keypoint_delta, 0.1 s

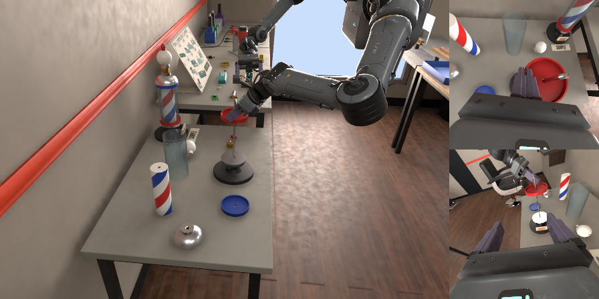R 108 492 1371, -2 31 -95, -100 9 5, 90. L 23 538 1063, -62 73 28, 37 -4 93, 3. Base. Camera 822, 0 54 84, 100 0 0

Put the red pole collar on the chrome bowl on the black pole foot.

R500500500 L501547499498500496502500504
